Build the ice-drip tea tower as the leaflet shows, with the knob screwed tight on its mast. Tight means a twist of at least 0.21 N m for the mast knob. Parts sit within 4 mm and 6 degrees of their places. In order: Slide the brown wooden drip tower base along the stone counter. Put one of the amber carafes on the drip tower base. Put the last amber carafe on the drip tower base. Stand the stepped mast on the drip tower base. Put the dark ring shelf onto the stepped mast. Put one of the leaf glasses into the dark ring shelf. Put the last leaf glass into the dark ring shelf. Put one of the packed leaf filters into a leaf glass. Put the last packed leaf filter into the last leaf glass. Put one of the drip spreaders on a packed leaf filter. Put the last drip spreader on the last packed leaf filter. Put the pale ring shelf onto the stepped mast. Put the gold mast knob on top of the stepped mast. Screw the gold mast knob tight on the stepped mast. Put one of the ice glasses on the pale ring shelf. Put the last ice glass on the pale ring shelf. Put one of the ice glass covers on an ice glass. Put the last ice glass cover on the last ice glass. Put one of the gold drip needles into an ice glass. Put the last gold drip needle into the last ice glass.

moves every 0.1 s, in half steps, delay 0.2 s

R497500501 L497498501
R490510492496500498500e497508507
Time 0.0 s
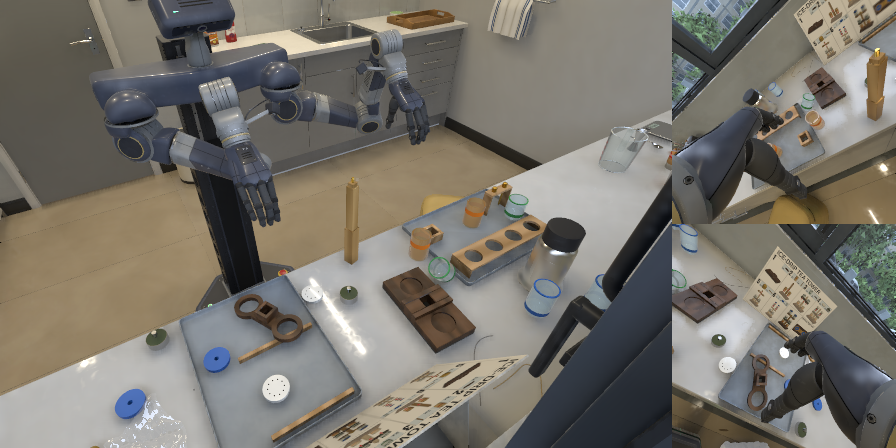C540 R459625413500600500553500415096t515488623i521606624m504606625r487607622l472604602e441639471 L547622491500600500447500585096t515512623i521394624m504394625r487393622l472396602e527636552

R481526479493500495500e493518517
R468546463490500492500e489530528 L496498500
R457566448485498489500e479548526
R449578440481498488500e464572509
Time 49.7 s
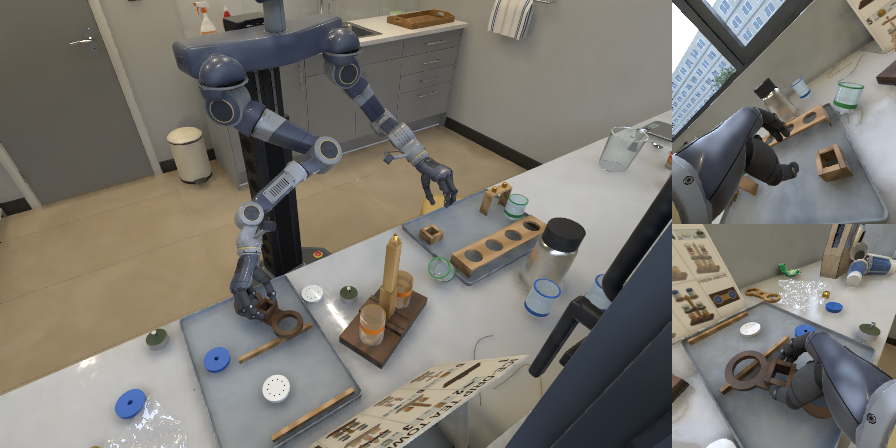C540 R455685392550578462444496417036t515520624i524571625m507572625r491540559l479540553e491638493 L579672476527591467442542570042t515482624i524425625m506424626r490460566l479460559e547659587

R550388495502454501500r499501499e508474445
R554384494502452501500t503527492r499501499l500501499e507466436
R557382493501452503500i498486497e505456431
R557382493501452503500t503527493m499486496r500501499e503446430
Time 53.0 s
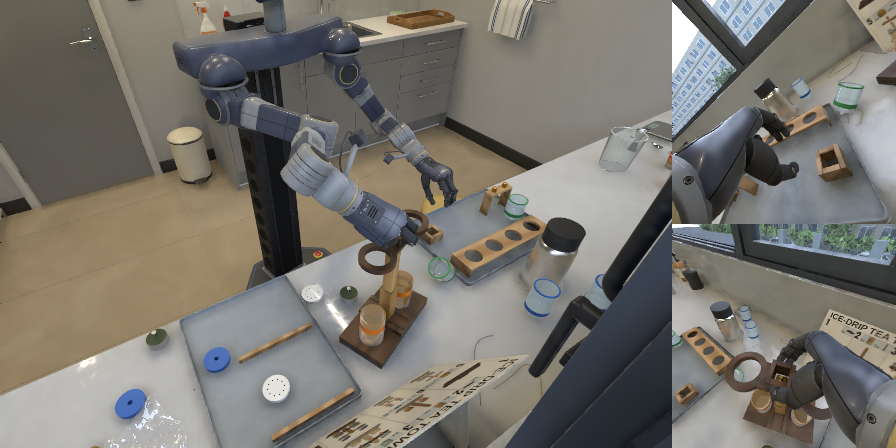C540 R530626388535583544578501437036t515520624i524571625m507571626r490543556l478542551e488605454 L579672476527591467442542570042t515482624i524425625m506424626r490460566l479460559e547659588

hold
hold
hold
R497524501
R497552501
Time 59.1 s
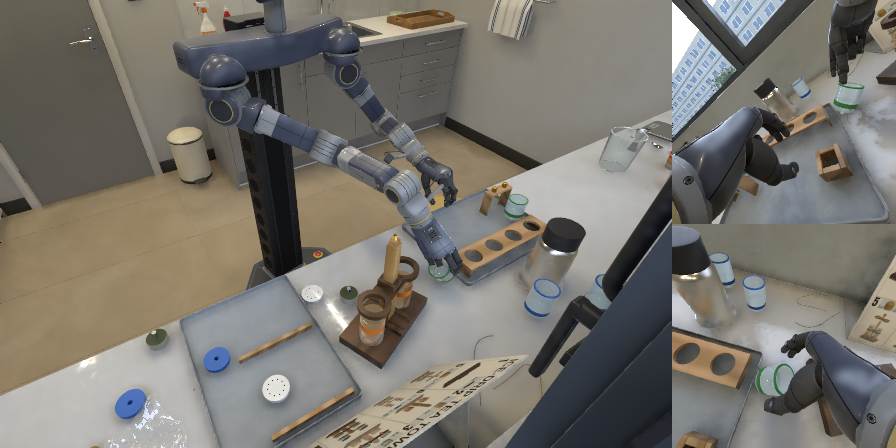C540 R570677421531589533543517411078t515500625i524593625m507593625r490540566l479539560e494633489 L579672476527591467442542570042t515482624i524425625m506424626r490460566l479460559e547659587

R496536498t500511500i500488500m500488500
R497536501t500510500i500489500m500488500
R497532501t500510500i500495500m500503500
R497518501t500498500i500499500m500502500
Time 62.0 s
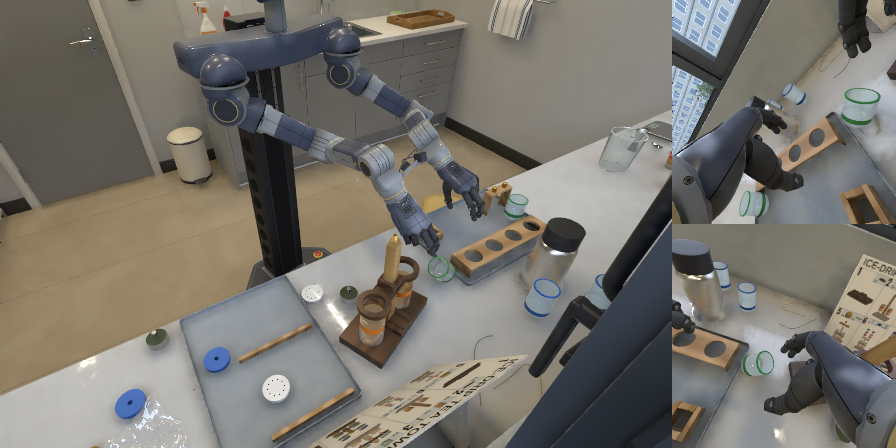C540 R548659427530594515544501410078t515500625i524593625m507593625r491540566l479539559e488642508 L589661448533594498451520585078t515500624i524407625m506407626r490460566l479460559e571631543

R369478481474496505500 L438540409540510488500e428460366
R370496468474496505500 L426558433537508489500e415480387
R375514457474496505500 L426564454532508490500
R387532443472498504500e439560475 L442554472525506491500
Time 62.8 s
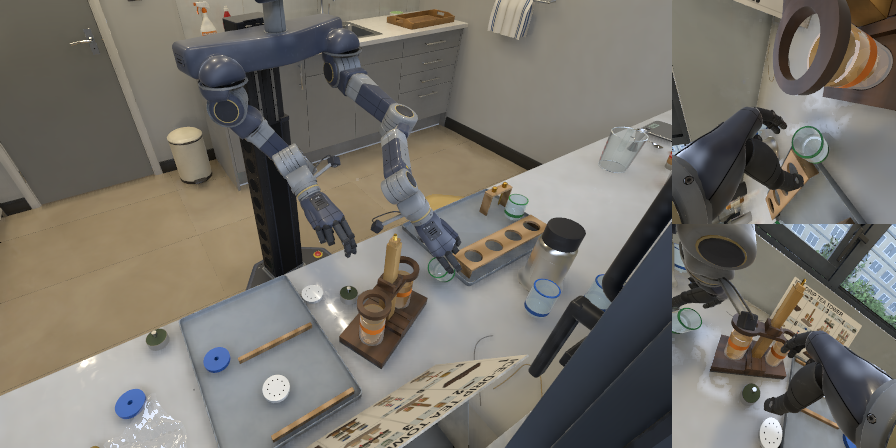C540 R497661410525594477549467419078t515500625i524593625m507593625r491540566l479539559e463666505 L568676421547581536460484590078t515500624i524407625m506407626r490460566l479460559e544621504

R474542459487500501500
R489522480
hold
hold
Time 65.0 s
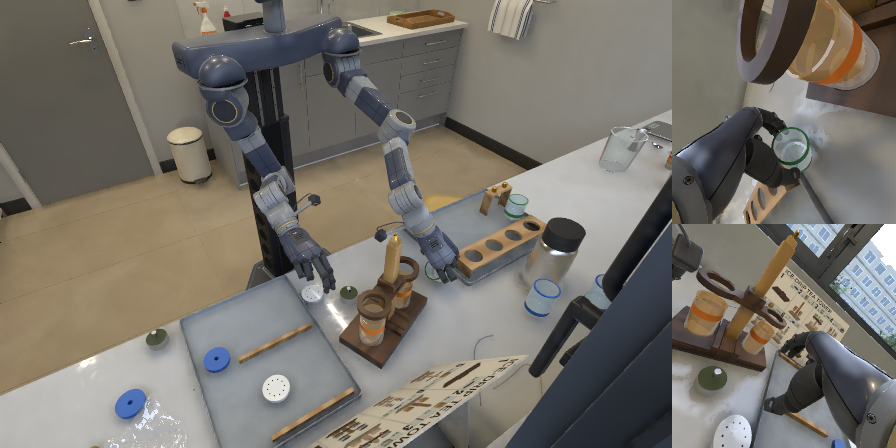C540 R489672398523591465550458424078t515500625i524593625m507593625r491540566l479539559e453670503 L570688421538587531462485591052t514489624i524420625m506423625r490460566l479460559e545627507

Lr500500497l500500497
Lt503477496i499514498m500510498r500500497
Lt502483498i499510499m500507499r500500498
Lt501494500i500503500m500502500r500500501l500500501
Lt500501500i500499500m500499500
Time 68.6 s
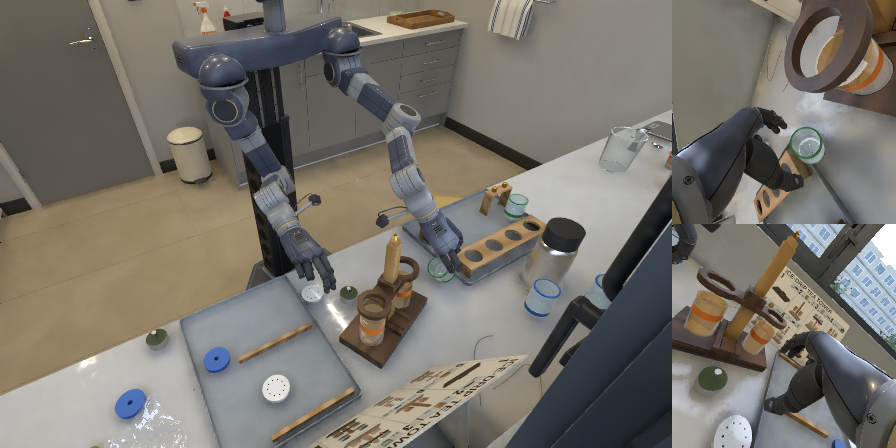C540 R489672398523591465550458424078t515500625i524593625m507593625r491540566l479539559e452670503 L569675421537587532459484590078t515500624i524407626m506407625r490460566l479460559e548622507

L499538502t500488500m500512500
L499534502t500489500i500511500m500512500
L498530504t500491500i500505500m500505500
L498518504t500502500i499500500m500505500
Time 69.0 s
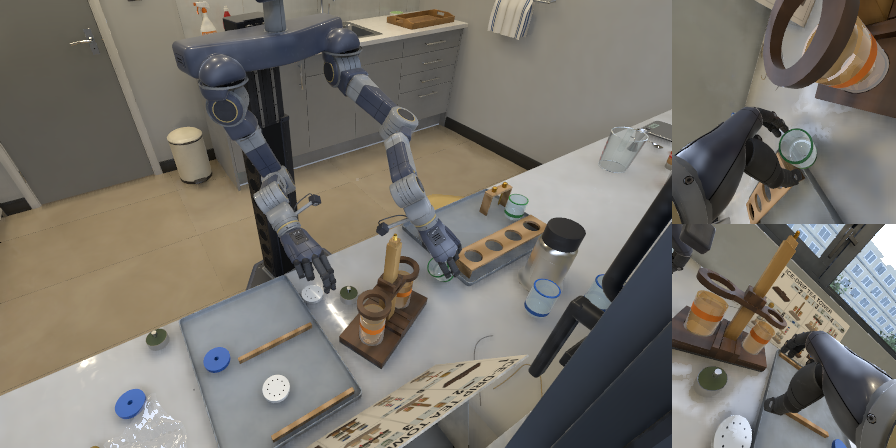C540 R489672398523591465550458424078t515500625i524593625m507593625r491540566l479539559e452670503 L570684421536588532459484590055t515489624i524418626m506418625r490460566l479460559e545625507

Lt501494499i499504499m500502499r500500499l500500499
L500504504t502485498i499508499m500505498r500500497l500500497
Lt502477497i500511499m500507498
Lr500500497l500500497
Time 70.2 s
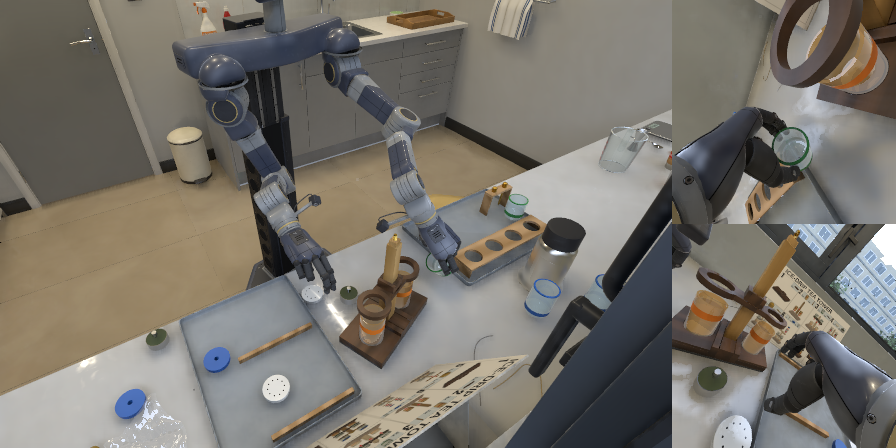C540 R489672398523591465550458424078t515500625i524593625m507593625r491540566l479539559e452670503 L569677424531591528456488589049t515487624i524420626m507424625r491460558l479459553e555624514

L499400571471478529500r500498499l500499499
L497400570471478529500e542506571
L497404566473480530500e532504563
L496412561476482527500e522506550
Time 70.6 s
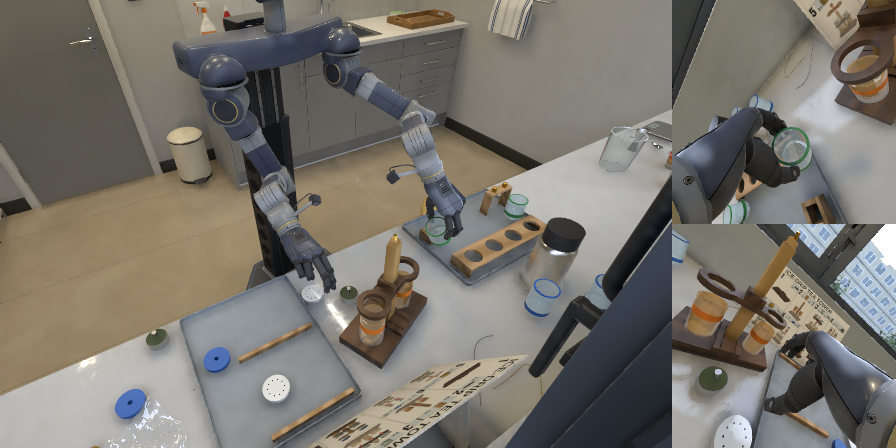C540 R489672398523591465550458424078t515500625i524593625m507593625r491540566l479539559e453670503 L568656438508599510445496584049t515487625i524420626m507424625r490458557l478459551e567627531

L497434549481486520500e513506536
L497454533488490514500
L498476516494494508500
hold
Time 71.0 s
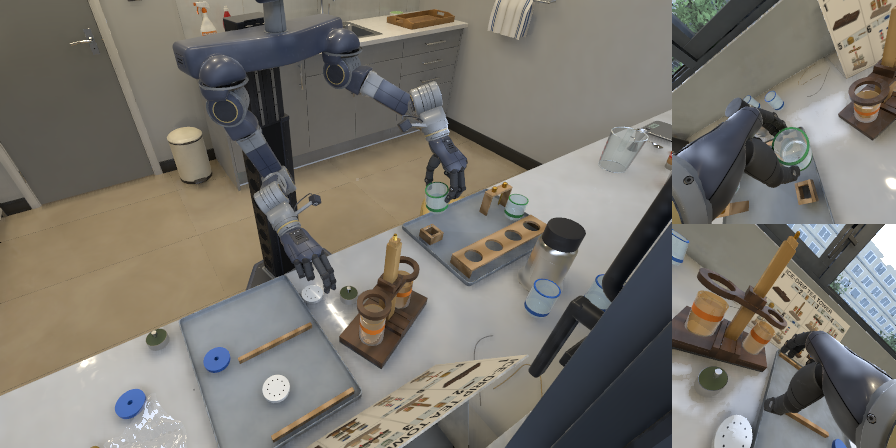C540 R489672398523591465550458425078t515500625i524593625m507593625r491540566l479539559e453670503 L568640449491599492436500577049t515487625i524420626m507424625r490458556l478458551e571628540

L497498501
hold
hold
hold
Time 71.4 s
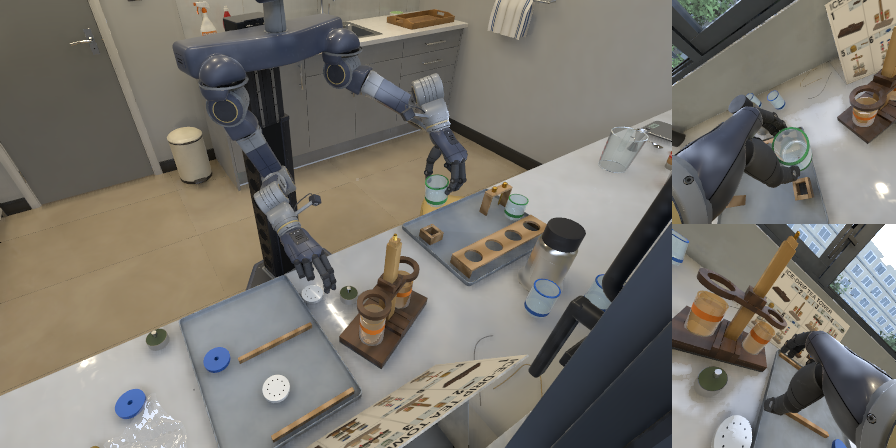C540 R489672398523591465550458424078t515500625i524593625m507593625r491540566l479539559e453670503 L567638450488599491435499576049t515487625i524420626m507424625r490458556l478458551e571629540

L497498501
hold
L498498499
hold
L497498501
hold
B501496496
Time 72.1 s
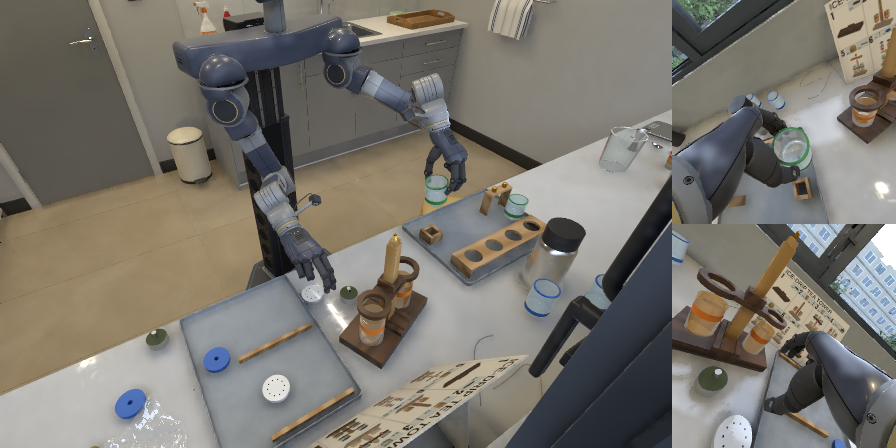C540 R489672398523591465550458424078t515500625i524593625m507593625r491540566l479539559e453670503 L567638450488599491435499576049t515487625i524420626m507424625r490458556l478458551e571628540

B504484485
B508468472
B510457462
B511453458
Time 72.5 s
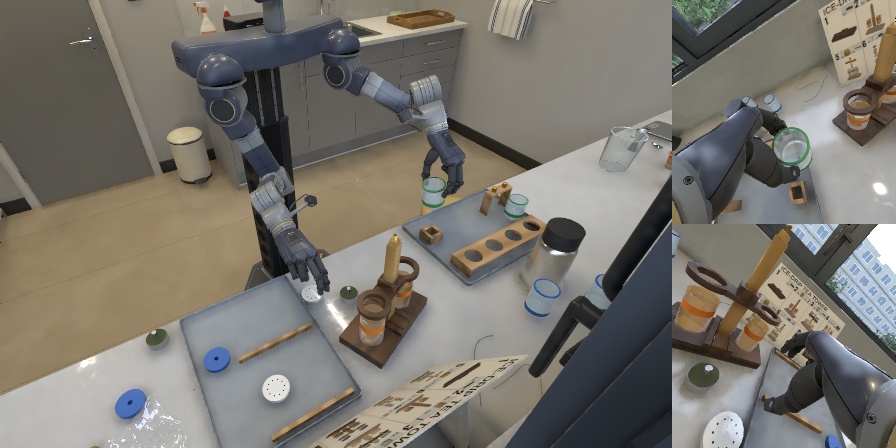C540 R480671392521591463547458423078t515500625i524593625m507593625r491540566l479539559e447670497 L560638441487599491438499578049t515487625i524420626m507424625r490458556l478458551e566628529

B510457461
B507468472
B503485486
R511492515497500501500
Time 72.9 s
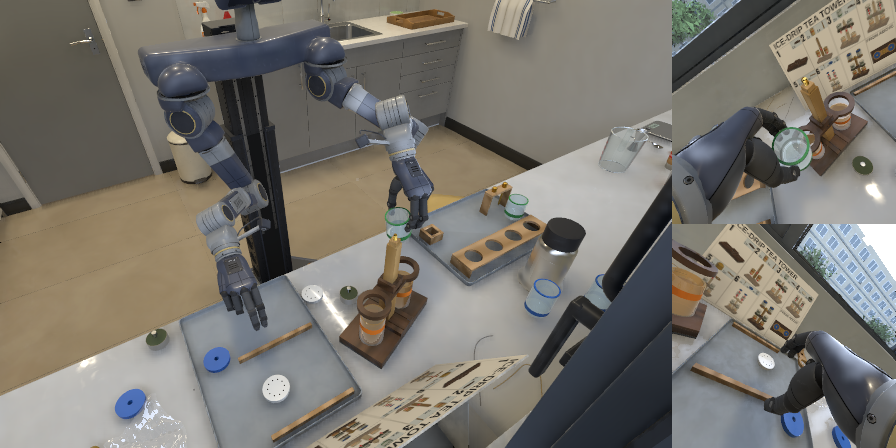C540 R448673373518591463538458417078t515500625i524593625m507593625r491540566l479539559e430671483 L533638411488599494447499585049t515487625i524420626m507424625r490458556l478458551e552628502

R511494511
hold
hold
hold
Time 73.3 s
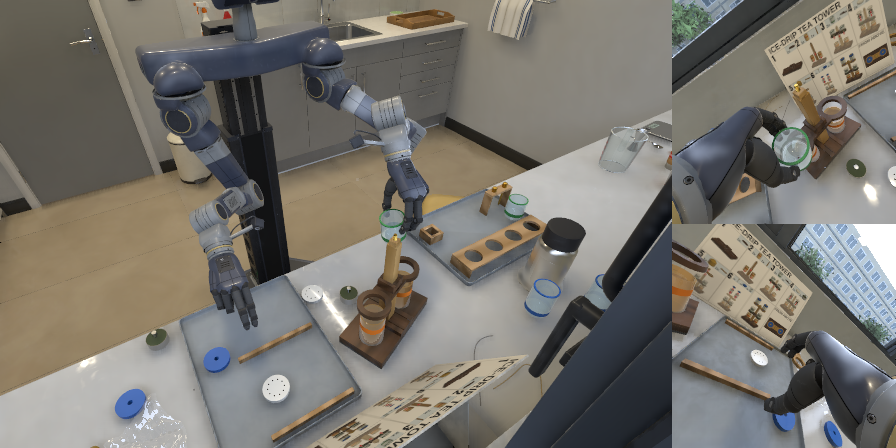C540 R449672375517591461538458418078t515500625i524593625m507593625r491540566l479539559e429671484 L535638413487599493447499585049t515487625i524420626m507424625r490458556l478458551e552628501

hold
hold
hold
hold
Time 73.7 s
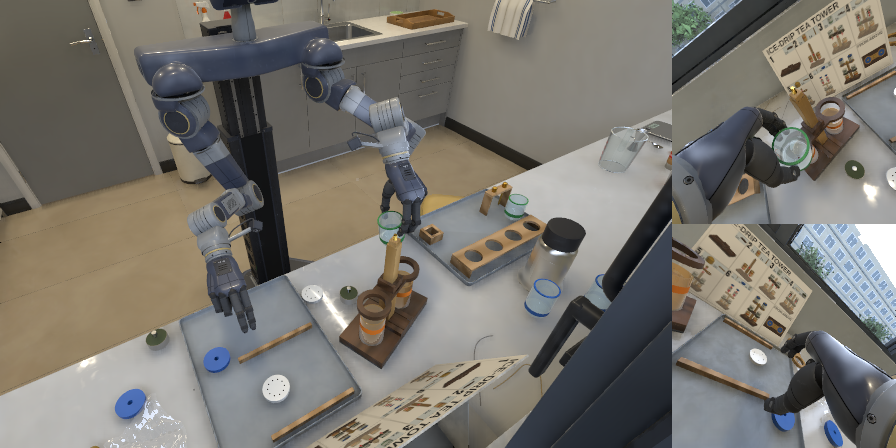C540 R448672374518591462537458417078t515500625i524593625m507593625r491540566l479539559e429671483 L533638412487599493448499585049t515487625i524420626m507424625r490458556l478458551e552628500

L518510483492494510500
L534522464485488520500
L539528462484486524500m499508498r500499499
L535524467483488521500
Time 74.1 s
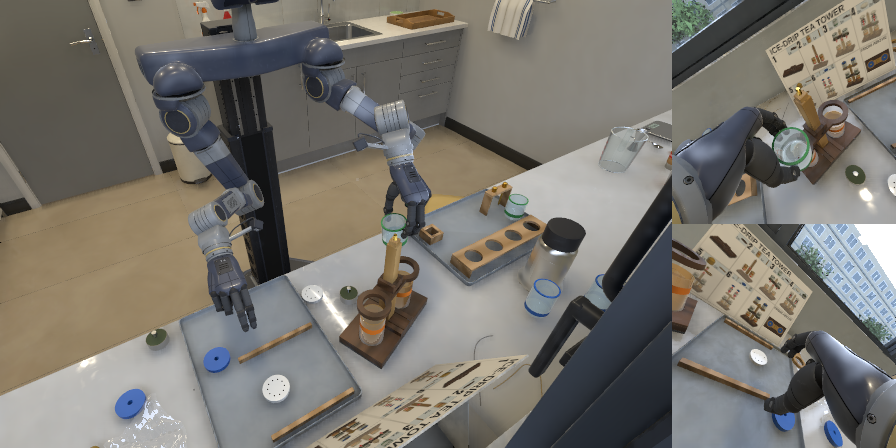C540 R448672374518591462538458417078t515500625i524593625m507593625r491540566l479539559e429671483 L537640408480597487444499583049t515487625i524420626m507424625r490458556l478458551e551632502

L520512482489492511500
L506502496497496503500
hold
hold
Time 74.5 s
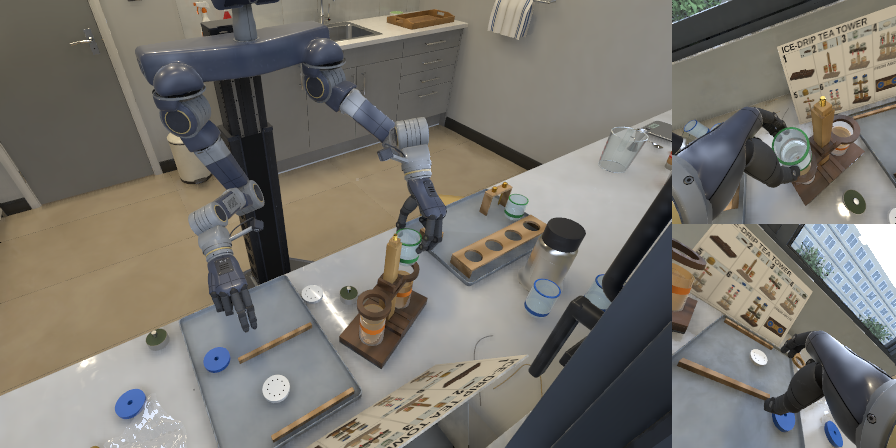C540 R448672374517591462538458417078t515500625i524593625m507593625r491540566l479539559e429671483 L542644403472594479439499579049t515487625i524420626m506424625r490457556l478458551e549636503

hold
hold
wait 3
L497506503502500496500
L496514505503500493500
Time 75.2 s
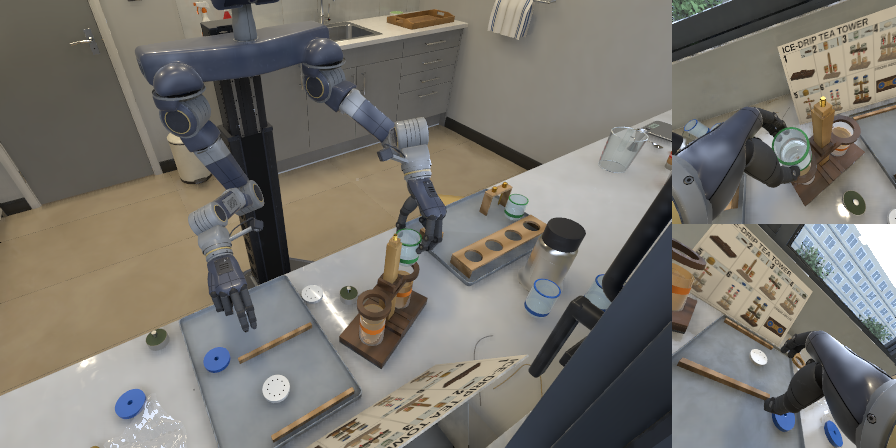C540 R448672374518591462538458417078t515500625i524593625m507593625r491540566l479539559e429671483 L542644403472594479439499579049t515487625i524420626m506424625r490457556l478458551e549636503

L496520505
L499522502
L499528502501500498500t501478496m501508499e499510508
L499532502
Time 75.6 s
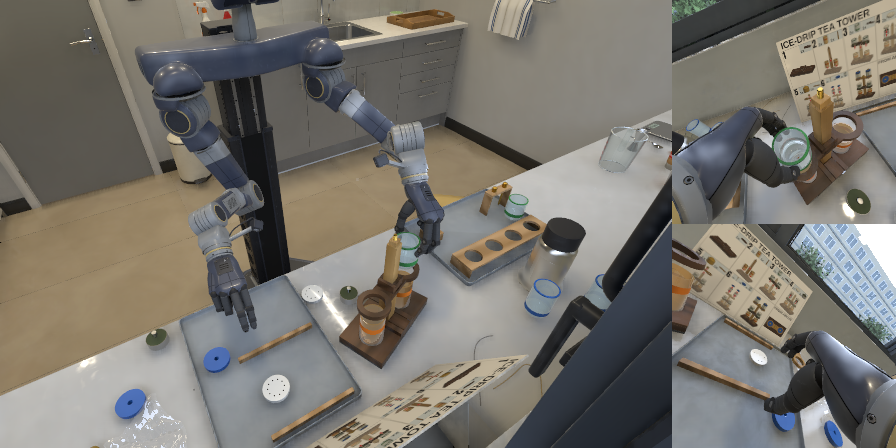C540 R448672374518591462538458417078t515500625i524593625m507593625r491540566l479539559e429671483 L541648403475595480439500579049t515487625i524420626m506424625r490457556l478458551e548638504

L499526502
L497520501
L497510501
Lt502479497
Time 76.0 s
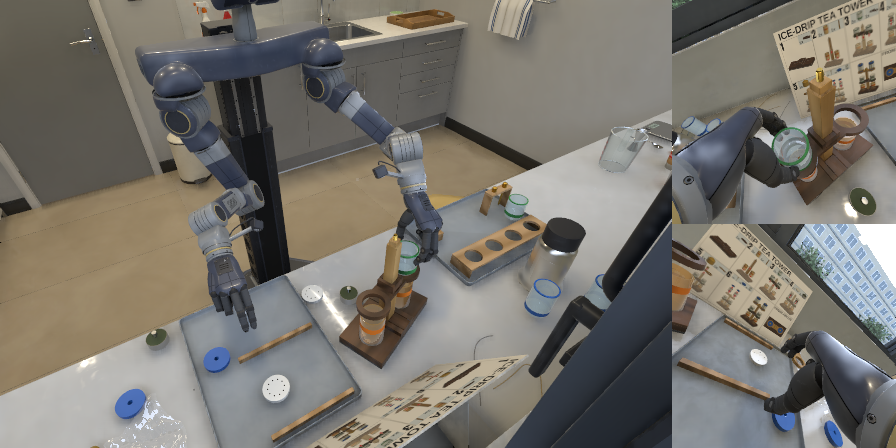C540 R448672374517591462538458417078t515500625i524593625m507593625r491540566l479539559e429671483 L542655403475595480439500579049t514486624i524420626m507424626r490457556l478458551e548640505

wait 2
Lt501490499i499506499m500504499
Lt500499500i500500501m500500501
Lt500501500i500498500m500498500
Lt500502500i500498500m500497500
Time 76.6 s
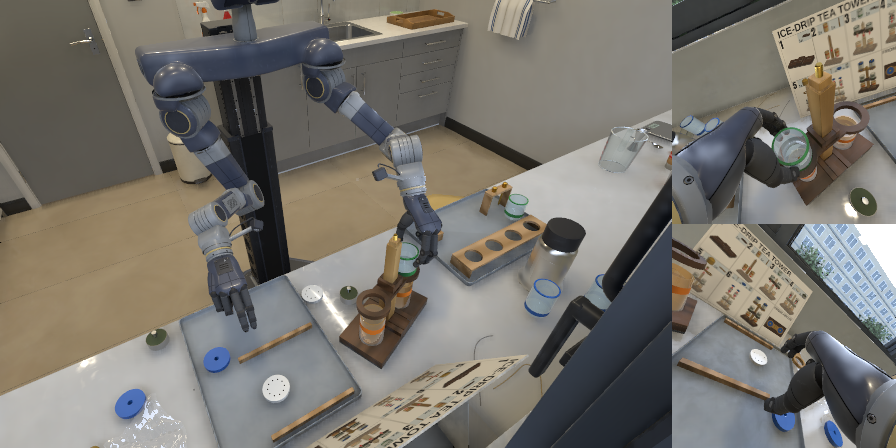C540 R448672374517591462538458417078t515500625i524593625m507593625r491540566l479539559e429671483 L542655403475595481439500579051t514488625i525419626m507423626r490457556l478458551e547640505

Lt500503500i500497500m500496500
Lt500507500i500493500m500491500r500501502l500501501
Lt501508500i499492500m500489500r500503503l501503503
L497492501i499495499m500492499r500502506l500501504
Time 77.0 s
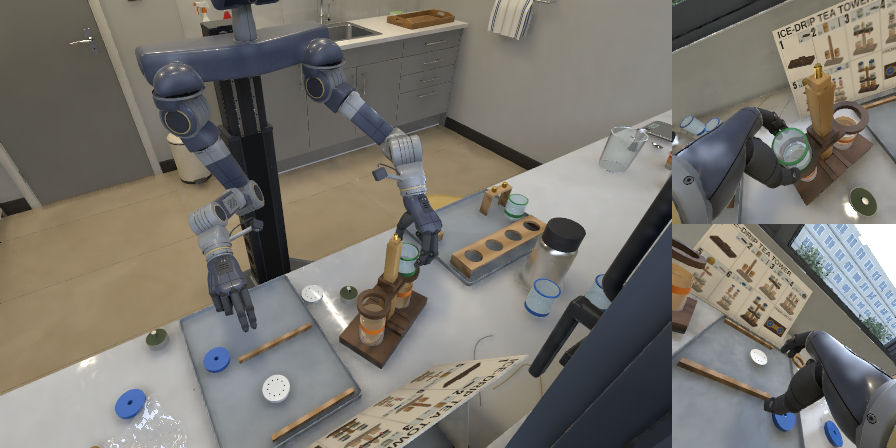C540 R448672374518591462538458417078t515500625i524593625m507593625r491540566l479539559e429671483 L542655403475595480439500579060t514492625i525415626m507417626r490457556l478458551e547640505

L499460502r500501504l500501503
L503432508500498500500
L531456530503494497500r500500502l500500503e518474508
L563496556509488495500t500502500i500497500m500497500e522492535
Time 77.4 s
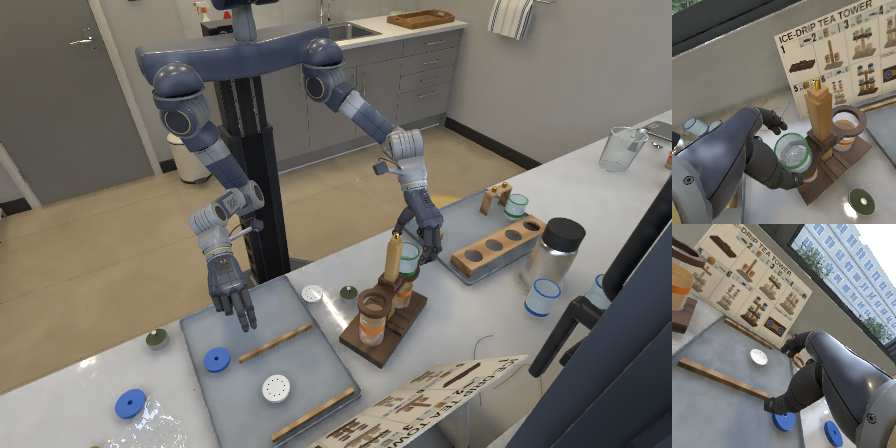C540 R448672374517591462538458417078t515500625i524593625m507593625r491540566l479539559e429671483 L542647404476595480438501579072t515497625i524410625m507410625r490460561l478461555e549637504

L588518575514484493500r500500502l500499503e521504550
L597524584515482491500t500502500r500500502l501500502e516508554
L601524585515480491500r500500502e516506556
L599524584515480491500r500500502e515504554
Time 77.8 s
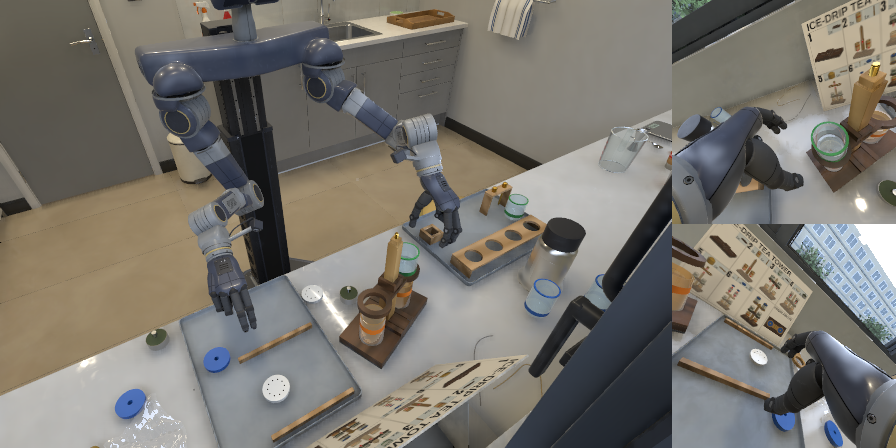C540 R448672374517591462538458417078t515500625i524593625m507593625r491540566l479539559e429670483 L560649418483597486430498571077t515499625i524407625m507407625r490460564l478460559e553637514

L599524584515482491500l500501501e512500550
L599524584516482492500e509498547
L599524584516480492500e508496542
L599522584515480491500e507496540
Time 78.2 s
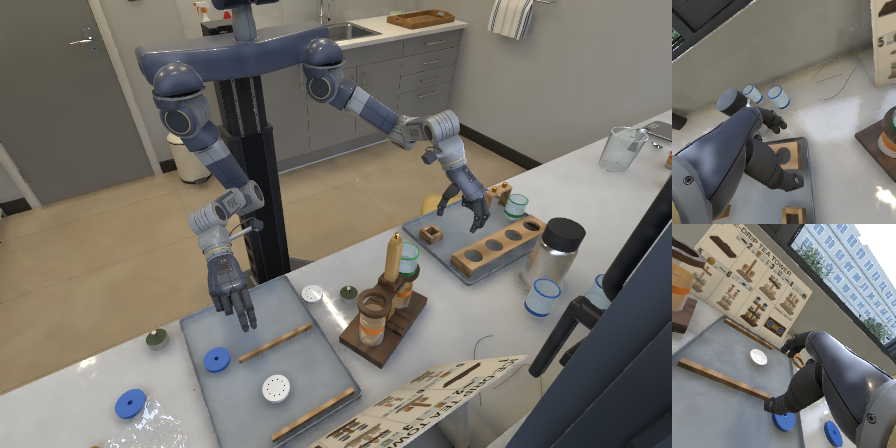C540 R448672374517591462538458417078t515500625i524593625m507593625r491540566l479539559e429670483 L583655437490599495420495560078t515500624i524407625m507407625r490460566l479461560e556637526

L599522584515480489500e507494535
L597522584515482489500e507490531
L598524582515482491500e505490524
L600524582515480491500e505488519
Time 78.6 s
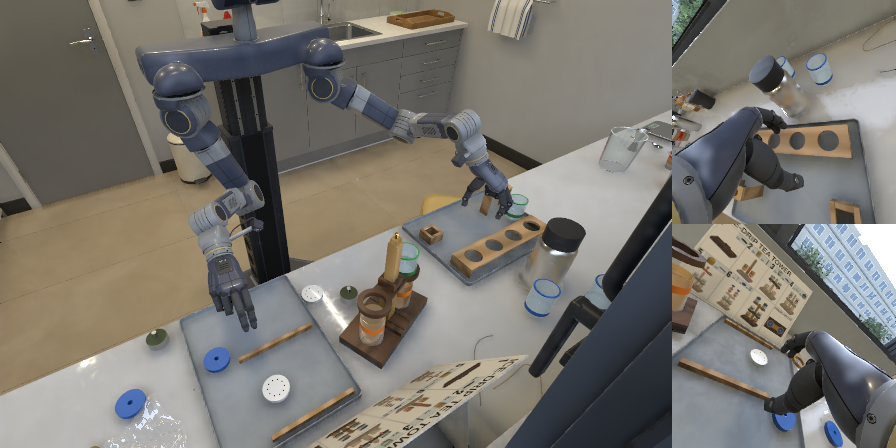C540 R448672374517591462538458417078t515500625i524593625m507593625r491540566l479539559e429671483 L606661456497600506412495547078t515500624i524407625m507407625r490460566l478461560e558636534

L599522584515480489500e509482515
L597522584514482488500e509482510
L596522581513482490500e508482501
L591520574513482490500e510478491
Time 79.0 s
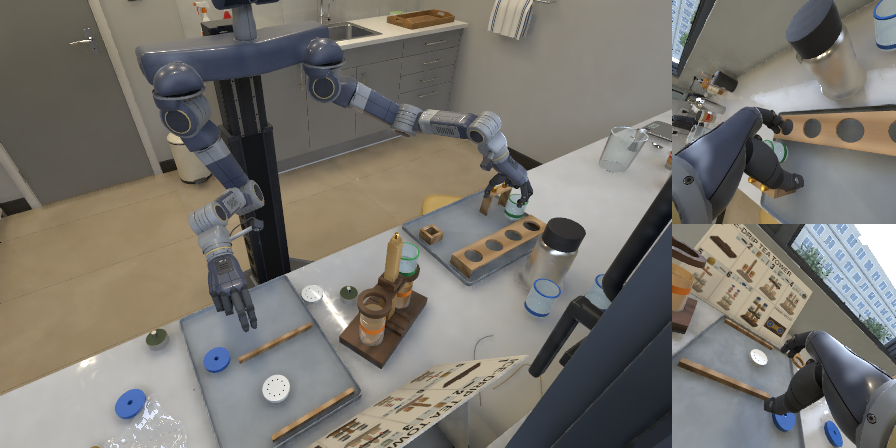C540 R448672374517591462538458417078t515500625i524593625m507593625r491540566l479539559e429670483 L629666474502599516406497533078t515500625i524407625m507407625r490460566l478461560e559633538

L570516557510486491500e510480487
L547508539507490494500
L522502520504496495500
hold
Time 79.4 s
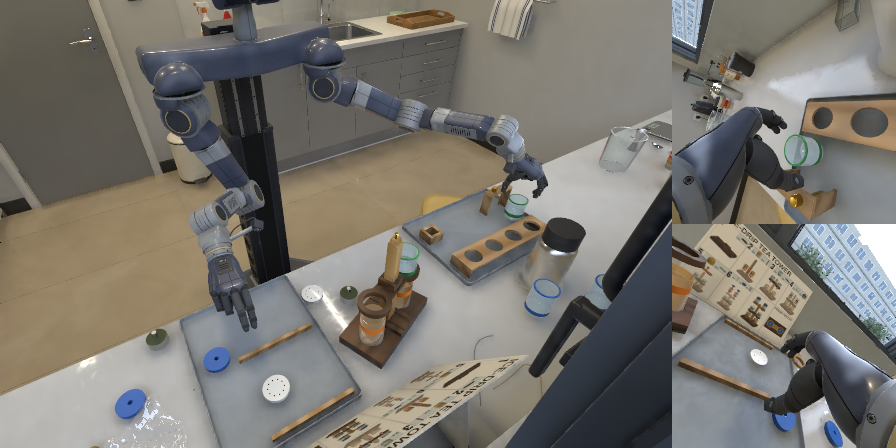C540 R448672374517591462538458417078t515500625i524593625m507593625r491540566l479539559e429671483 L646670488504597524403499522078t515500625i524407625m507407625r490460566l478461560e561628536

hold
hold
hold
hold
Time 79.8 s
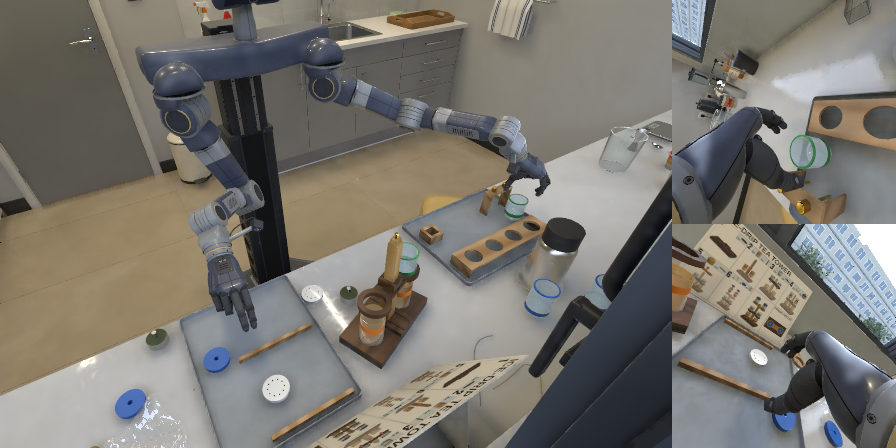C540 R448672374517591462538458417078t515500625i524593625m507593625r491540566l479539559e429671483 L647670488506597525402500522078t515500625i524407625m507407625r490460566l478461560e561628536

L496498498
hold
L496498498
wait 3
L497514503
L497530503t500496500i500505500m500504500
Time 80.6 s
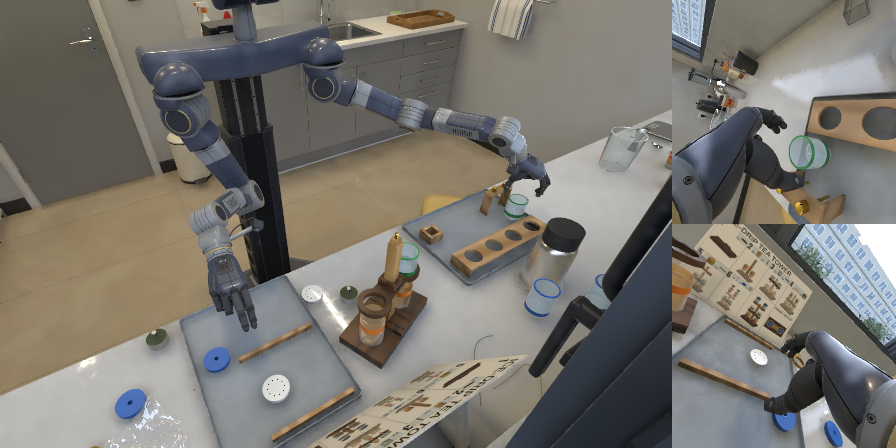C540 R448672374517591462538458417078t515500625i524593625m507593625r491540566l479539559e429671483 L647671488506597525403500522078t515500625i524407625m507407625r490460566l478461560e561628535

L497536501t500489500i500513500m500512500
L497534501t500489500i500513500m500512500
L497534501t500489500i500511500m500512500
L497530501t500491500i500505500m500505500
